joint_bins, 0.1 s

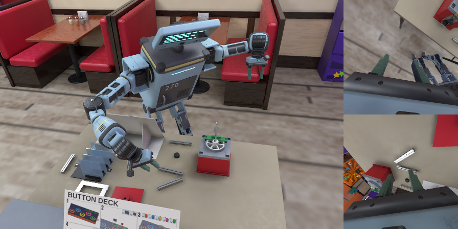R joints 105 67 -85 77 119 -77 38, 531 -413 175, 5 53 -84, -54 -70 -47, 41. L joints 112 81 -58 126 104 -104 22, 378 370 344, 15 -8 -99, -42 -91 0, 62. Torso joints 416. Base. Camera 1315 -723 1074, -71 39 -58, 51 86 -5

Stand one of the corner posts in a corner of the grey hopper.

120 126 128 120 138 132 143 96 128 128 128 128 128 128 128 143 128 128 128 128
